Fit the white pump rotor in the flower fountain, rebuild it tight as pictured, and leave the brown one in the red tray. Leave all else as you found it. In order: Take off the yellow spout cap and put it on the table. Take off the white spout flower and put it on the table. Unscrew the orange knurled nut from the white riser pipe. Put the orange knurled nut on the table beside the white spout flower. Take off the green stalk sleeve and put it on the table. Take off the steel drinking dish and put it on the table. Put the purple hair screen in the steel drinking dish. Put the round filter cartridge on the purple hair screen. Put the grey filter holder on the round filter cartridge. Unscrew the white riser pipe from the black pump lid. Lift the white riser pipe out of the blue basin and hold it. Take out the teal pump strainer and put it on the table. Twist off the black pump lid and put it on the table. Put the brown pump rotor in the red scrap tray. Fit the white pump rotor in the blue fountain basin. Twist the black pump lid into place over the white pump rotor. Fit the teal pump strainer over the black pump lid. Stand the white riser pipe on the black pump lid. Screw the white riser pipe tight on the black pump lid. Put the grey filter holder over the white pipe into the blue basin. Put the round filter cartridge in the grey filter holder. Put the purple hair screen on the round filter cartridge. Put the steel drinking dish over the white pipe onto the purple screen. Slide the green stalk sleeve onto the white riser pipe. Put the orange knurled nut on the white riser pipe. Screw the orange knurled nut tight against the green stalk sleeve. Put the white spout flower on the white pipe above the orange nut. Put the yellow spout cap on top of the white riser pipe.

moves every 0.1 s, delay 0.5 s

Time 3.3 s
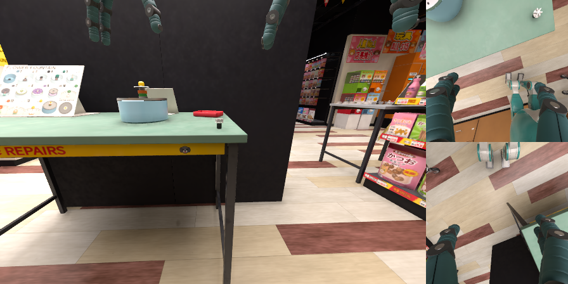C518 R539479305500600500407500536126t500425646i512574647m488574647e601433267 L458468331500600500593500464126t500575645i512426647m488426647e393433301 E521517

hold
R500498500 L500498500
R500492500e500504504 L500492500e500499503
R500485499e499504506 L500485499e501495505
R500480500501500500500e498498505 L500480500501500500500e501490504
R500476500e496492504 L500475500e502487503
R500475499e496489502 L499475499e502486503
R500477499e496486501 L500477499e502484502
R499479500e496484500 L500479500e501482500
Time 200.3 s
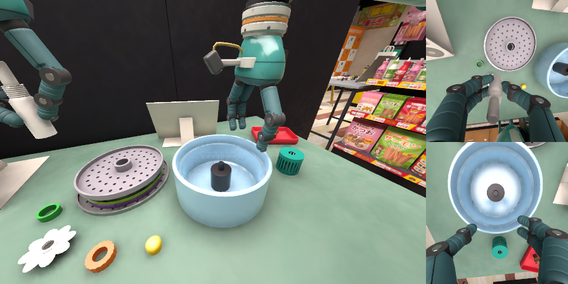C530 R517530310500600501459499591070t500456645i512543647m488543647e590477296 L439513293500600500598500520011t500514644i512487646m488486646e378464250 E489530

R524521509500464500500
R513520505500476499500
R504516501500487499500
R500508500
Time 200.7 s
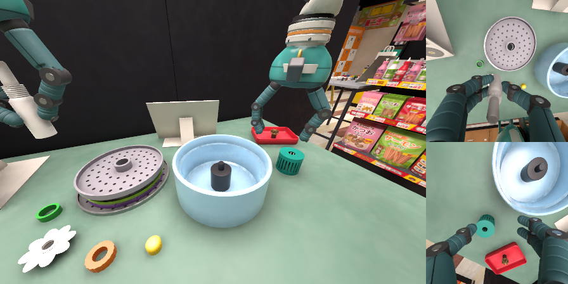C530 R536532317500600500408500538070t500456645i512543647m488543647e605474288 L439513293500600500598500520011t500514644i512487646m488486646e378464250 E489530

hold
hold
R500509501t500503500i500497500m500498500
R500517501501500501500i500498500
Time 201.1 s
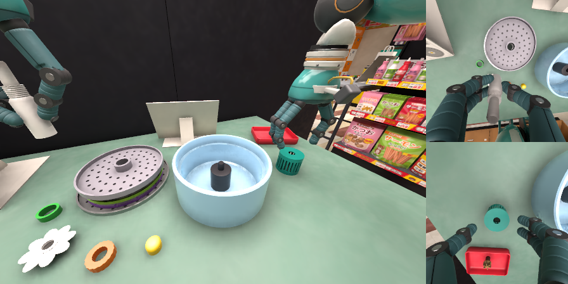C530 R547541321500600499401500486070t500456645i512543647m488543647e611476283 L439513293500600500598500520011t500514644i512487646m488486646e378464250 E489530

R500517501t500508500i500494500m500495500
R500512501t500502500i500498500m500499500
R500507500t500499500m500499500
Ri500501500
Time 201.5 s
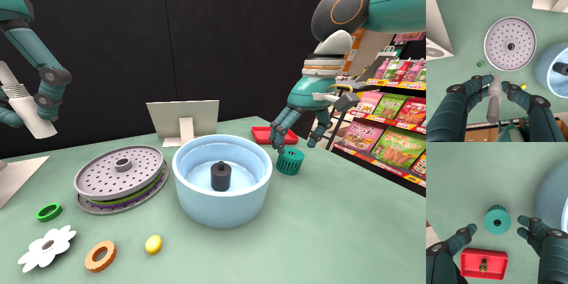C530 R547543321500600500402500482070t500456645i512543647m488543647e611476283 L439513293500600500598500520011t500514644i512487646m488486646e378464250 E489530

hold
Rt500504500i500496500m500496500
Rt500505500i500495500m500495500
Rt500505500i500495500m500495500
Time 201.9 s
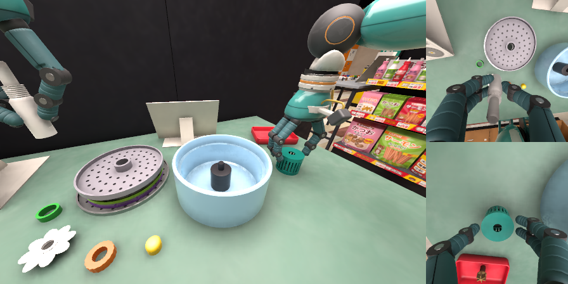C530 R547550321499600500402499482061t500462645i512539647m488540647e611480283 L439513293500600500598500520011t500514644i512487646m488486646e378464250 E489530

Rt500505500i500495500m500495500
Rt500505500i500495500m500495500
Rt500505500i500495500m500495500
Rt500499500i500499500m500494500
Rt500505499i500497499m500497499
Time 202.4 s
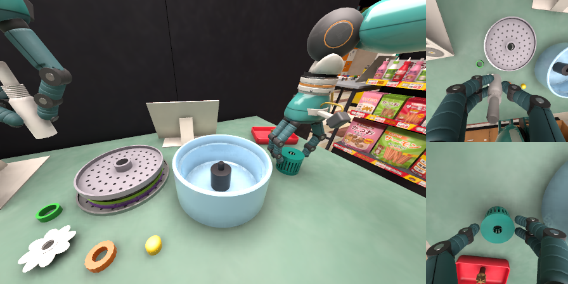C530 R547550321499600500402500482059t500462645i512537647m488538647e611480283 L439513293500600500598500520011t500514644i512487646m488486646e378464250 E489530

Rt500510498i500493499m500494499
Rt500516497i500490498m500491498
Rt500514497
Rt500514497i500489498m500489498
hold
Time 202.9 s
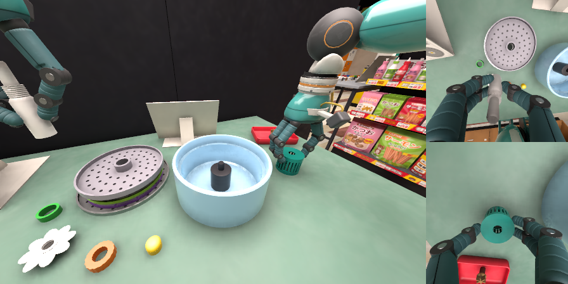C530 R547550321499600500402500482051t500465646i512533647m488532647e611480283 L439513293500600500598500520011t500514644i512487646m488486646e378464250 E489530

hold
R500492500
R499482499
R497471499
R493464497
R483462494
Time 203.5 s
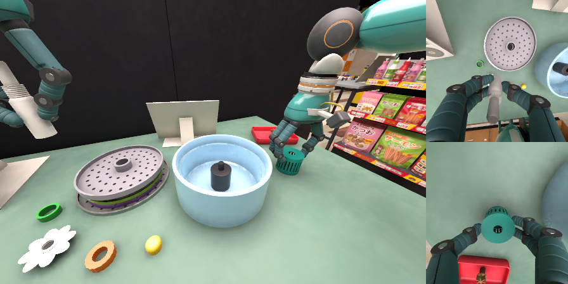C530 R547550321499600500402500482048t500467645i512533647m488532647e611480283 L439513293500600500598500520011t500514644i512487646m488486646e378464250 E489530

R473465490
R465471488499499500500
R461478486
R457484485
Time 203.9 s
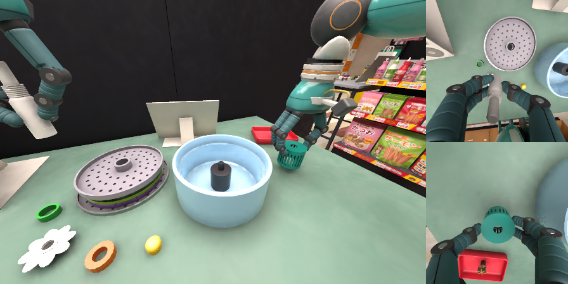C530 R546543321499600501402500482048t500467645i512533647m488532647e611477283 L439513293500600500598500520011t500514644i512487646m488486646e378464250 E489530

R455489484
R455495484
R456500484500499500500
R460506486
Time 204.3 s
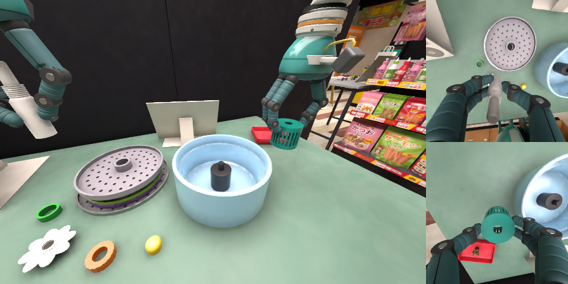C530 R535527317499600500402499481048t500467645i512533647m488532647e605472289 L439513293500600500598500520011t500514644i512487646m488486646e378464250 E489530

R468512489
R482515494
R495515498
R500509500
